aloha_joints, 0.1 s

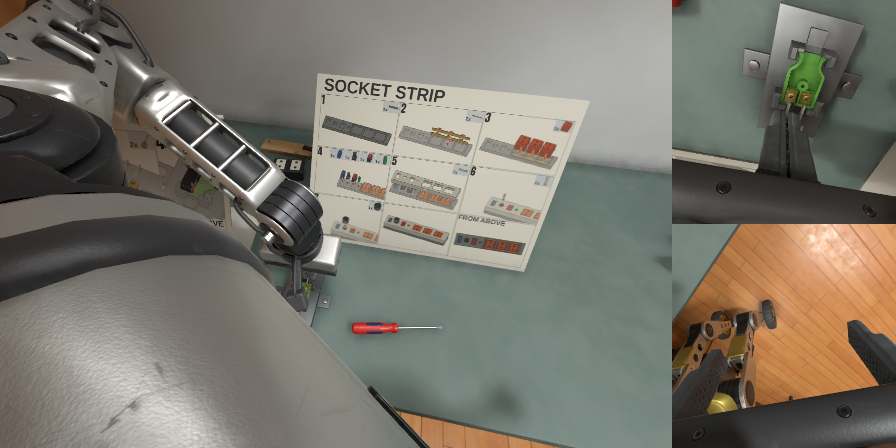R joints 27 105 -4 129 -64 99 -143, 270 -353 1141, 0 0 -100, 0 -100 0, 110. L joints 72 74 -120 138 -142 69 -66, 246 279 838, 14 10 -99, -56 83 0, 0. Torso joints 465. Base. Head 46 53. Camera 92 53 1330, 42 43 -80, 72 -70 0
[1.252, 1.287, -2.102, 2.417, -2.484, 1.198, -1.145, 0.00, 0.471, 1.836, -0.073, 2.256, -1.124, 1.725, -2.494, 1.00, 0.465, 0.000, 0.000, 0.000, 0.798, 0.920]

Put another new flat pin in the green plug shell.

[1.248, 1.284, -2.104, 2.409, -2.487, 1.190, -1.155, 0.00, 0.466, 1.836, -0.068, 2.256, -1.124, 1.725, -2.493, 1.00, 0.465, 0.000, 0.000, 0.000, 0.798, 0.920]
